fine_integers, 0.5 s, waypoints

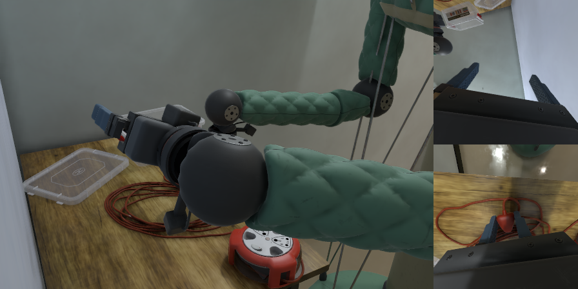R 563 33 792, 0 0 -100, -66 76 0, 36. L 716 391 1109, 47 -88 -10, 81 39 43, 110. Camera 657 898 1326, -8 -90 -44, -100 8 3
56255,3251,79243,10993,-29422,1,3562,71638,39125,110931,11689,12208,-4747,11000

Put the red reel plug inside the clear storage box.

56786,2318,83771,11866,-29474,154,2501,71630,39116,110938,11698,12203,-4735,11000
